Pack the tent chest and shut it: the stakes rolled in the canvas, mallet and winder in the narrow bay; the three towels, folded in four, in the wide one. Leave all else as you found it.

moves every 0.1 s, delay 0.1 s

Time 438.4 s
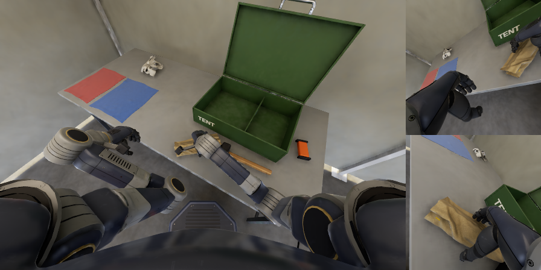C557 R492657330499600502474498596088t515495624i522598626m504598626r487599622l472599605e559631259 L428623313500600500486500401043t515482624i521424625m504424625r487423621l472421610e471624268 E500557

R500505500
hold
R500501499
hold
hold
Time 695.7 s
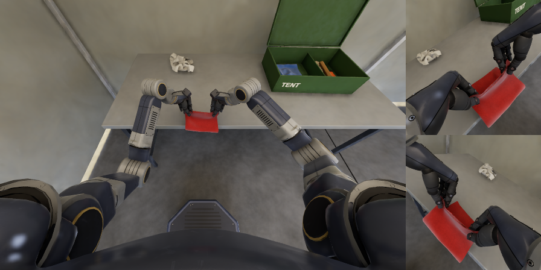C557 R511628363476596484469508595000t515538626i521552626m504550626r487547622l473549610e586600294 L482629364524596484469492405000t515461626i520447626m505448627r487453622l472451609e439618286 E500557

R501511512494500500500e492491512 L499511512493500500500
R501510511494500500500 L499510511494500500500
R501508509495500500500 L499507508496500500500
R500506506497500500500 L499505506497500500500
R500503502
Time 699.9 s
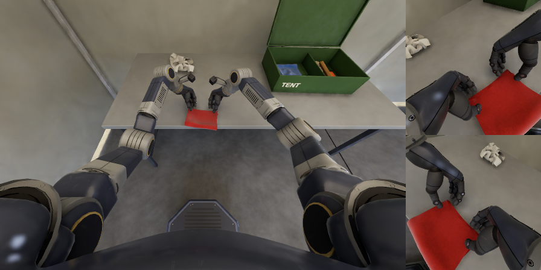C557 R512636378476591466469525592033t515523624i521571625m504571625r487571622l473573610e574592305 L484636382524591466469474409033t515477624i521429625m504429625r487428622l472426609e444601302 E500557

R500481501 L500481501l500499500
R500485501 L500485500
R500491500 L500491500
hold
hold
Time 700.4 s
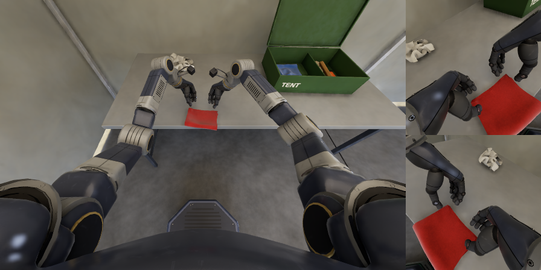C557 R511628379476591466469525592035t515522624i521572625m504572625r487573622l472575610e574588307 L484629383524591466469474408035t515478624i521428625m504428625r487428622l472425609e444598305 E500557

hold
R499499496503500498500t500499500e504499499 L499498497501500500500
R497497493507500496500i500501500m500501500r500501500l500501500e508500497 L497496496503500501500
R495496491510499495500 L495495495504501501500
R494496489512499495500t500498500i500501500m500502500r500502500l500502500 L493495493505501501500
R494497487513500494500i500501500m500501500r500501500 L491495491505500501500e490511492
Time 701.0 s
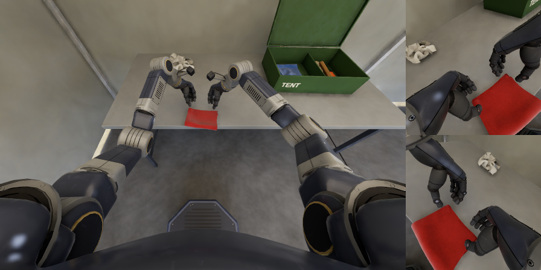C557 R510628377482596477469517594037t515521624i521573625m504573625r487574622l472575610e578590304 L483628382523593470469478408035t515479624i521428625m504428625r487428622l472425609e442601302 E500557

R493497486514501494500i500501500m500502500r500501500 L491494490506500501500
R492497485515501494500i500501500m500501500 L490494489507501501500
R493497485515501495500t501498500i500502500m500502500r500502500l500502500 L489494487508501501500
R493497484515502496500m500501500 L488493486508501501500
R492498484515502497500i500502500m500501500e505511490 L487493486507500501500
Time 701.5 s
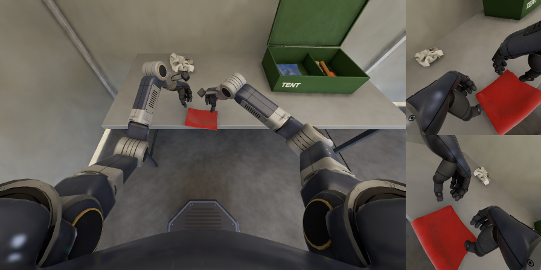C557 R507626371492600505472493596041t515519624i521575625m504575625r487575622l472578610e583596299 L477625377521596483468490406035t515479624i521428625m504428625r487428622l472425609e437610295 E500557

R493500484514502499500t500499500m500501500 L487494486507500501500
R493500484513502500500t500498500i500502500m500502500r500502500l500502500 L487495485508500501500
R493501483513502502500i500501500 L486495483509500501500
R493502481514502503500t500497500i500502500m500502500r500503500l500502500 L484494480509499501500
R493504479514503503500t500498500 L481494477510498502500
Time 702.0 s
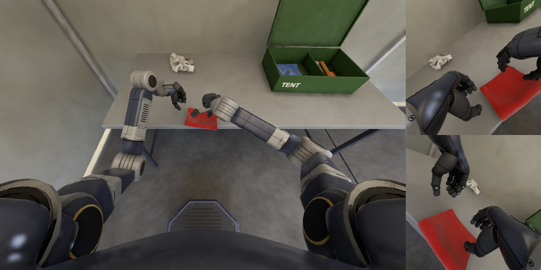C557 R503626364492595531476468592046t515517624i521577625m504577625r487578622l472580610e584606290 L470622370519598499469505405035t515479624i521428625m504428625r487428622l472425609e434618284 E500557

R493505478514503503500t500498500i500502500m500502500r500502500l500502500e497524474 L479494474510497502500
R493506478515503503500i500502500e496523472 L477495472510496501500
R493507479515503503500t500498500i500502500m500502500r500502500l500503500 L477495471511495501500
R493508481513503503500 L478495471511495502500
R493507484512502502500t500498500i500502500m500502500 L480496471510495502500
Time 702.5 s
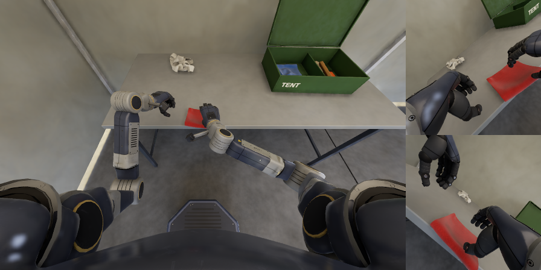C557 R499629353489582556484443581051t515514624i521580625m504580626r487581622l472583610e581619274 L458619356515597520476523406035t515479624i521428625m504428625r487428622l472425609e435629264 E500557

R495508489510502501500 L482497473509496501500
R496509493508501501500r500501500 L485497475508496501500
R496511496506500501500t500499500 L487498476508496501500
R497513497506500501500t500499500m500501500l500501500 L489498476508496501500
R497514498505500501500 L490498476508496501500
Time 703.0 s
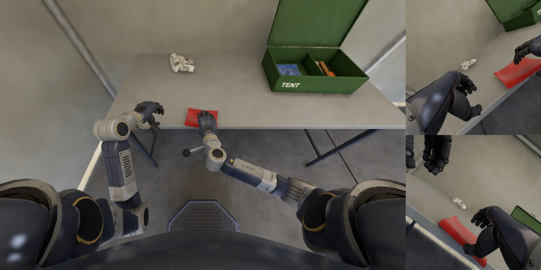C557 R497634350488572568487431571054t515512624i521582625m504582625r487582622l472584610e580623266 L449617343511592538483539410035t515479624i521428625m504428625r487428622l472425609e444633243 E500557

R498515498504500501500 L491499476508496501500
R498515498503500501500 L491499478506497500500
R499514499502500500500 L492499480504498500500
R499512501501500500500 L491499483503498500500
R500510504501500500500 L492500485
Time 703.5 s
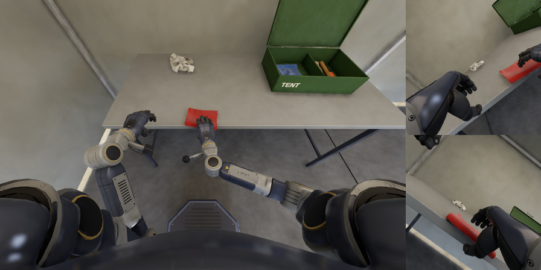C557 R495642350487567573488426566055t515512624i521582625m504582625r487582622l472585610e578624265 L444616332508587549488549414035t515479624i521428625m504428625r487428622l472425609e456631227 E500557

R500507508 L494500487
R500504512 L496500490
R500501513 L498500493
R500500513 L499500495
R501499511 L500499497
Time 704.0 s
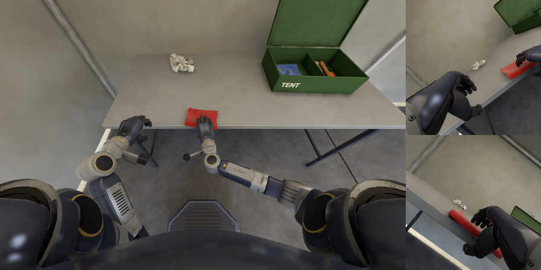C557 R495645355488567573488426566055t515512624i521582625m504582625r487582622l472585610e576624268 L441616327507587549488550414035t515479624i521428625m504428625r487428622l472425609e459629223 E500557

R500498507 L500499498
R500497503 L500499498
R501495501m500499500l500499500
R501492500 L500500498
R500491499
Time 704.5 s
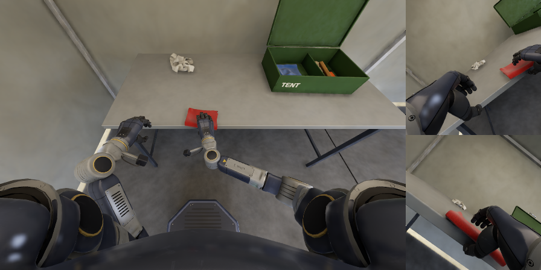C557 R495644358487567573488426566055t515512624i521582625m504582625r487582622l472585610e576624269 L441616326507587549488550414035t515479624i521428625m504428625r487428622l472425609e459629223 E500557

R500492499
R500493499
hold
hold
hold
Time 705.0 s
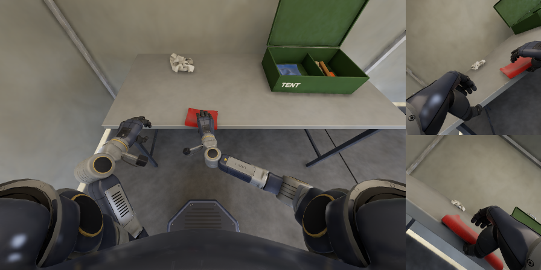C557 R495640358487567573488426566054t515512624i521582625m504581625r487582622l472584610e576624269 L441616326507587549488550414035t515479624i521428625m504428625r487428622l472425609e460629223 E500557

R500497499t500501500i500499500r500499500
R500496499r500497500l500497500
R500495499t500506500i500497500m500498500r500494500l500494500
R501495499t500503500m500497500r500498500l500499500e502498503
Rt500506500i500497500r500496500l500496500
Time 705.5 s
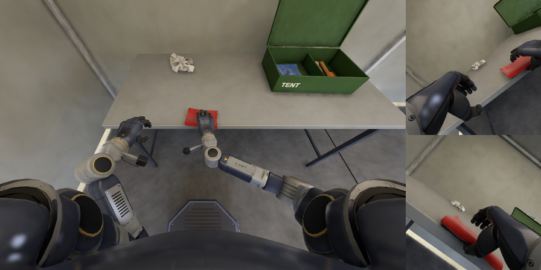C557 R495639358487567573488426566049t515515624i521579625m504580626r487578622l472580610e577623270 L441616326507587549488550414035t515479624i521428625m504428625r487428622l472425609e460629223 E500557

R500498499t500499500i500499500m500499500r500501500l500501500
Rt500499500
R500499498t500502500i500499500m500499500r500496500l500496499
Rt501509499i500495499m500497499
R500499499t500504500i500498500m500499500
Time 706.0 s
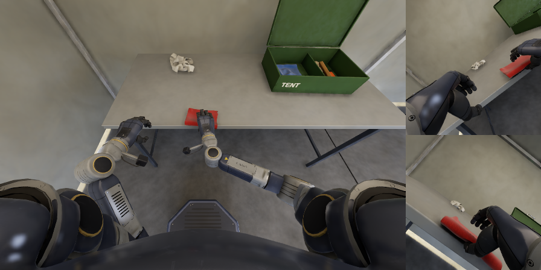C557 R496638358487567573488426566044t515518624i521577625m504578625r487574622l472576609e577623270 L441616326507587549488550414035t515479624i521428625m504428625r487428622l472425609e460629223 E500557

Rt501510498i500494499m500496499r500497500l500498500
R500499499t500498500i500501500m500500501r500499500
Rt500505500i500498500m500498500r500498500l500498500
Rt499496501i500500501m500498500r500502500l500502500
Rt500504500i500498500m500498499r500498500l500499500
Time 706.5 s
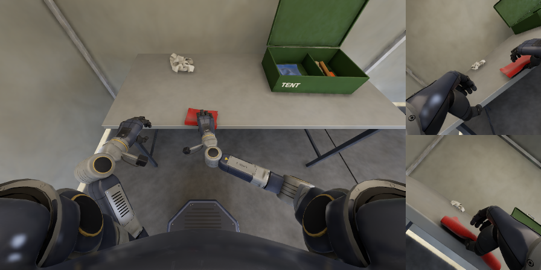C557 R495638358487567573488426566036t515523624i521573625m504574625r487572622l472574609e577623270 L441616326507587549488550414035t515479624i521428625m504428625r487428622l472425609e460629223 E500557

Rt500499500i500498500m500497500r500499500
R501500499t500503500m500499500r500496500l500496500
R501501498t500508499i500496500m500498500
R500501498499500500500t500502500m500496500
R500501499t500502500i500496500r500497500l500497500
R500501499i500496500m500496500
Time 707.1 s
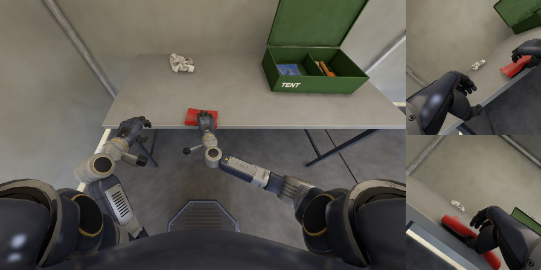C557 R496639358488568573488426567026t515528624i521569625m504571625r487569622l472571609e577623269 L441616326507587549488550414035t515479624i521428625m504428625r487428622l472425609e460629223 E500557

R501502498t500502500i500496500m500496500r500495500l500495500
R501502498499500500500i500496500m500496500
R500501498t500503500i500496500m500496500r500495500l500495500
R500501498i500496500m500496500
R500502498t500503500i500496500m500496500r500495500l501495500
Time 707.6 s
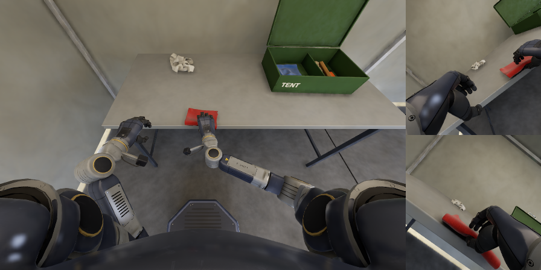C557 R496640357488568572488427567019t515530624i521563625m504565625r487562622l472564609e577623269 L441616326507587549488550414035t515479624i521428625m504428625r487428622l472425609e460629223 E500557

R501502498499500500500i500496500m500496500
R501501497t500503500i500496500m500496500r500496500l500495500
R501501497i500496500m500496500l500497500
Rt499503500i500496500m500495500r500494500l500496500
R500501498t499503500i500495500m500495500r500494500l500495500
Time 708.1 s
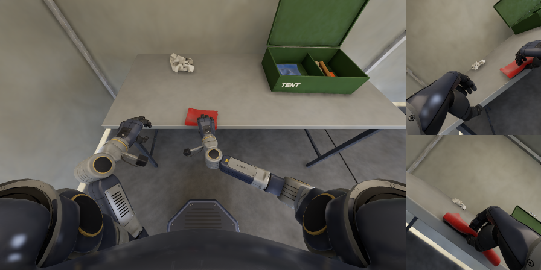C557 R496641356487569571488428568009t516533624i521557625m504558625r487557622l472558609e577624268 L441616326507587549488550414035t515479624i521428625m504428625r487428622l472425609e460629223 E500557

Rt500503500i500495500m500495500r500494500
Rt500504500i500495500m500495500r500494499l500495500
Rt500504500i500495499m500495500l500495500
Rt500505500i500494499m500495500
Rt500502499i500494498m500494499
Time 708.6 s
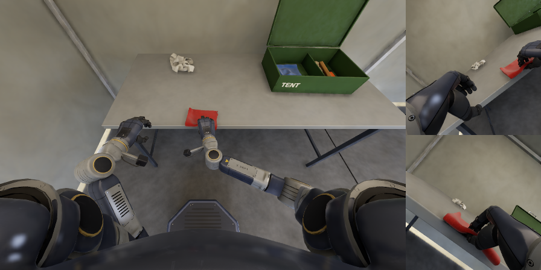C557 R496641356487569571488428568003t515535625i521553626m504553626r487548621l472552609e577624268 L441616326507587549488550414035t515479624i521428625m504428625r487428622l472425609e460629223 E500557

Rt501509497i499494498m500497498
Rt501518494i498490496m500495497
Rt502526491i498488495m501494496
hold
Ri499487495
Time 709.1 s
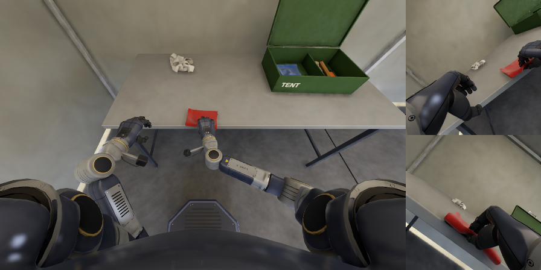C557 R496641356487569571488428568001t515535625i521551626m504551626r487547621l472549609e577624268 L441616326507587549488550414035t515479624i521428625m504428625r487428622l472425609e460629223 E500557

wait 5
R501500500
hold
hold
hold
R501495501497500499500
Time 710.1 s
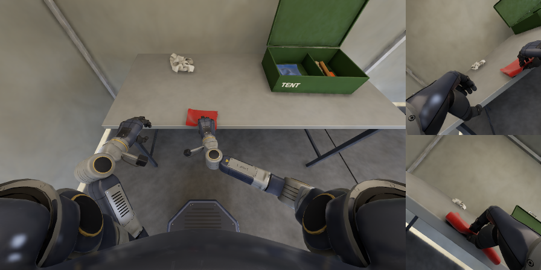C557 R496641356487569571488428568001t515536625i520551626m505552626r487547621l472549609e578624268 L441616326507587549488550414035t515479624i521428625m504428625r487428622l472425609e460629223 E500557

R501490502494499499500
R500486503492498500500
R501483505490499501500
R501481506489499500500
R500482506489498500500e504485525
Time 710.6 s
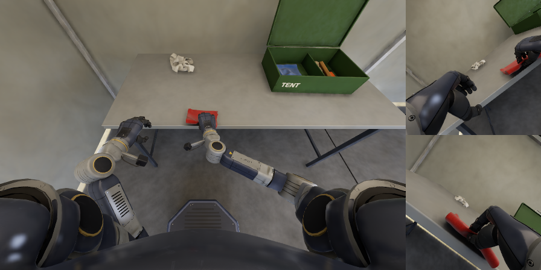C557 R497636358487577562487436576001t515536625i520551626m505551626r487547621l472549609e578621272 L441616326507587549488550414035t515479624i521428625m504428625r487428622l472425609e460629223 E500557

R500483507490498501500e505483525
R501484508490499501500
R502485510490499500500
R501485512490498500500
R501485513490498501500
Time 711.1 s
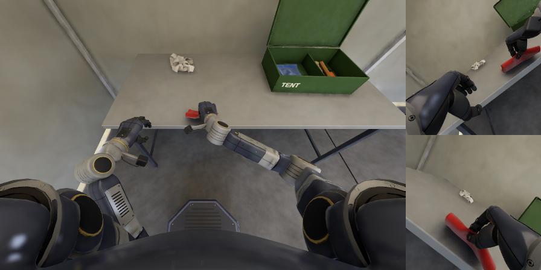C557 R497627363484589544484454587001t515536625i520551626m505551626r487547621l472549609e580611288 L441616326507587549488550414035t515479624i521428625m504428625r487428622l472425609e460629223 E500557

R502486514490499501500
R502486513491499501500
R502486512491499501500
R503486511492499500500
R502485508492498501500
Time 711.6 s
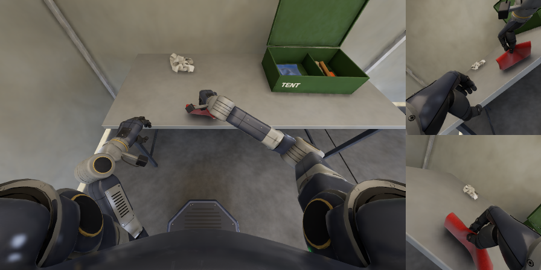C557 R498620369482595527483470594001t515536625i520551626m505551626r487547621l472549609e580600298 L441616326507587549488550414035t515479624i521428625m504428625r487428622l472425609e460629222 E500557

R503484506493499501500e501482513
R505484505493499501500
R506483504493499501500
R507483503494499501500
R507483503494499500500
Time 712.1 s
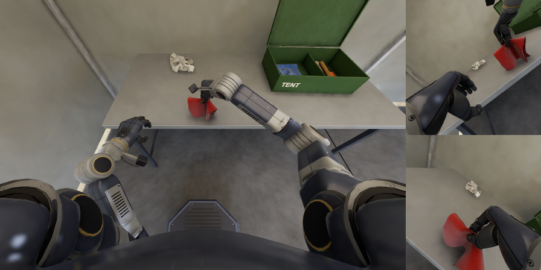C557 R499613372480597514481482597001t515536625i520551626m505551626r487547621l472549609e580593302 L441616326507587549488550414035t515479624i521428625m504428625r487428622l472425609e460629223 E500557

R507484503495499500500
R505488501496499501500
R505491500497500501500
R503494500
hold
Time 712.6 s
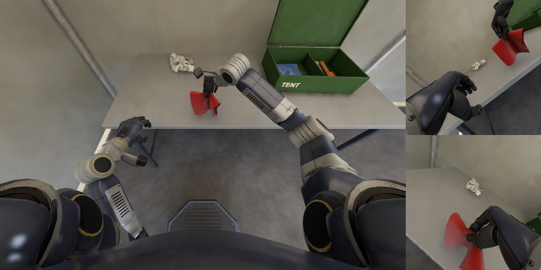C557 R503605373479598505480491598001t515535625i520551626m505551626r487547621l472549609e580588305 L441616326507587549488550414035t515479624i521428625m504428625r487428622l472425609e460629223 E500557

hold
hold
hold
hold
hold
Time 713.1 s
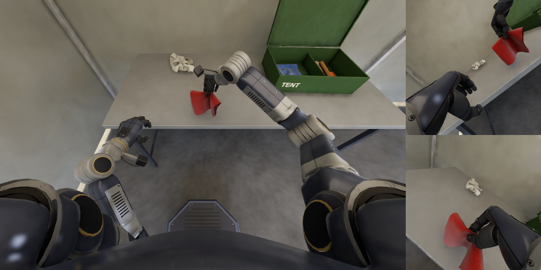C557 R503605373479598505480491598001t515535625i520551626m505551626r487547621l472549609e580588305 L441616326507587549488550414035t515479624i521428625m504428625r487428622l472425609e460629223 E500557

hold
hold
hold
hold
hold
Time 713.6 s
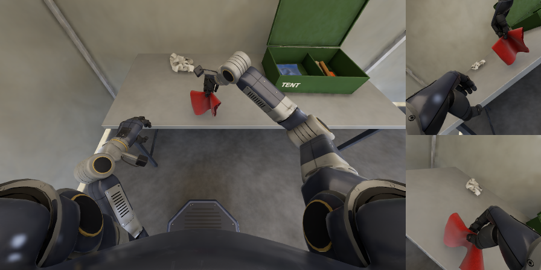C557 R503605373479598505480491598001t515535625i520551626m505551626r487547621l472549609e580588305 L441616326507587549488550414035t515479624i521428625m504428625r487428622l472425609e460629223 E500557

hold
hold
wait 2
L500498499
R500495499e501492501 L500495499e502495501
R500488499e501485501 L500489499e502487500
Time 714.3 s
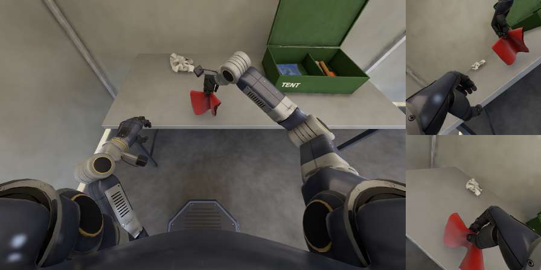C557 R503605373479598505480491598001t515535625i520551626m505551626r487547621l472549609e581587305 L441616326507587549488550414035t515479624i521428625m504428625r487428622l472425609e460629223 E500557

R501481499e500481500 L500482499e501481500
R500476499e499478501 L500476498e498480502
R500472499e499476502 L500472499e495481505
R500474499e499477501 L500475499e497481504
R500478499e499479501 L500479499e499480501
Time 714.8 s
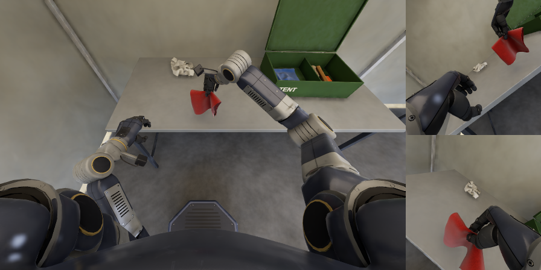C557 R503604373479598505480491598001t515535625i520551626m505551626r487547621l472549609e581586305 L441615326507587549488550414035t515479624i521428625m504428625r487428622l472425609e459630224 E500557

R500480499e499480500 L500480499e500480500
R500480499e499480500 L500480499e500480500
R500479499e499479500 L500479499e499480501
R500479499e500479500 L500479499e499480500
R500479499e500479500 L500478499e499480501
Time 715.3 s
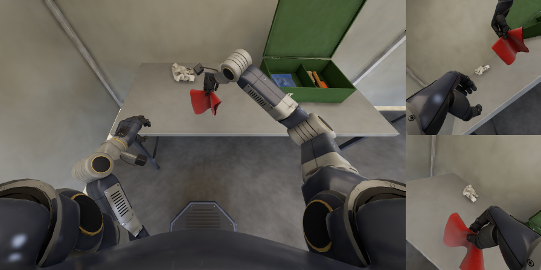C557 R503604373479598505480491598001t515535625i520551626m505551626r487547621l472549609e581585305 L441614326507587549488550414035t515479624i521428625m504428625r487428622l472425609e459628224 E500557

R500479498e500480500 L500479499e500480501
R500479498e499480500 L500480499e500480500
R500483499e500482499 L500484499e502479497
R500489499e500486499 L500489499e503481495
hold
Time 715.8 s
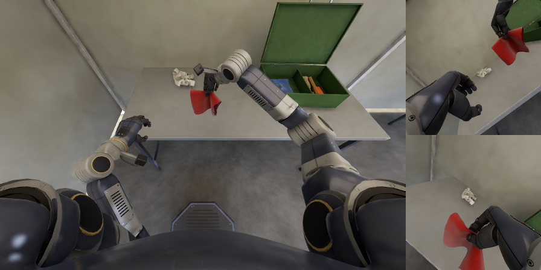C557 R503605373479598505480491598001t515535625i520551626m505551626r487547621l472549609e581586305 L441615326507587549488550414035t515479624i521428625m504428625r487428622l472425609e460628223 E500557

hold
hold
hold
hold
hold
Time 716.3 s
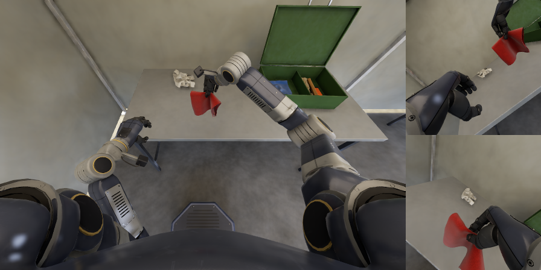C557 R503606373479598505480491598001t515535625i520551626m505551626r487547621l472549609e581587305 L441616326507587549488550414035t515479624i521428625m504428625r487428622l472425609e460629222 E500557

hold
B502497501
B506491502
B511485503
B516478505
